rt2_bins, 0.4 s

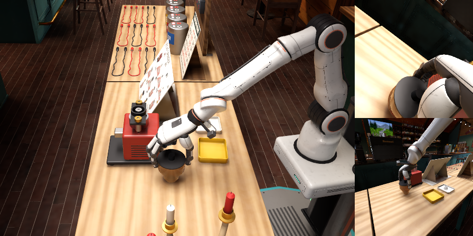R 665 -3 874, 1 0 -100, 99 -17 1, 97, tips 21 4 177, 34 123 178, 9 122 178, -15 61 79, -31 59 72. Base. Camera 884 919 1780, -20 -78 -60, -97 22 4

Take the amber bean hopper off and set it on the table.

0 128 128 128 128 128 128 42 128 120 128 128 136 128 128 137 128 128 126 132 128 126 131 128 128 128
